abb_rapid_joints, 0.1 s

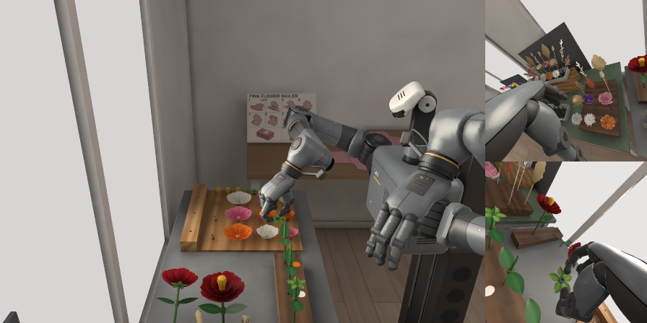R joints 95 52 -70 129 70 -77 76, 467 64 258, 0 -1 -100, 90 43 0, 12, tips 17 27 107, 26 67 109, 6 44 67, -13 41 60. L joints 106 136 -58 103 -84 107 -155, 300 479 471, 0 0 -100, -82 -58 -1, 96, tips 17 13 122, 29 -106 123, 6 -107 125, -18 -107 121. Torso joints 584. Base. Camera 594 1067 910, -3 -91 -42, -100 4 -1
T_ROB_R: MoveAbsJ [94.8,52.3,-69.9,129.1,70.1,-77.5,75.7], vmax, fine, tool0;
T_ROB_R: g_MoveTo 11.6;
T_ROB_R: Set_thumb [17.0,27.0,107.1];
T_ROB_R: Set_index [25.8,66.6,108.9];
T_ROB_R: Set_middle [5.6,43.8,66.8];
T_ROB_R: Set_ring [-13.3,41.1,59.8];
T_ROB_L: MoveAbsJ [106.4,135.5,-57.7,103.4,-84.5,106.9,-154.8], vmax, fine, tool0;
T_ROB_L: g_MoveTo 96.0;
T_ROB_L: Set_thumb [16.9,12.6,122.0];
T_ROB_L: Set_index [29.1,-106.0,123.5];
T_ROB_L: Set_middle [5.6,-106.9,124.6];
T_ROB_L: Set_ring [-18.0,-107.0,121.0];
Set_torso [583.6];
Set_base [0.0,0.0,0.0];

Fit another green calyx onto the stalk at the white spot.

T_ROB_R: MoveAbsJ [97.4,45.5,-70.5,126.1,69.4,-80.4,80.6], vmax, fine, tool0;
T_ROB_R: g_MoveTo 8.2;
T_ROB_R: Set_thumb [17.9,29.9,106.4];
T_ROB_R: Set_index [25.9,64.6,108.2];
T_ROB_R: Set_middle [5.6,43.8,67.6];
T_ROB_R: Set_ring [-13.3,41.1,60.6];
T_ROB_L: MoveAbsJ [106.4,135.5,-57.7,103.4,-84.4,106.9,-154.7], vmax, fine, tool0;
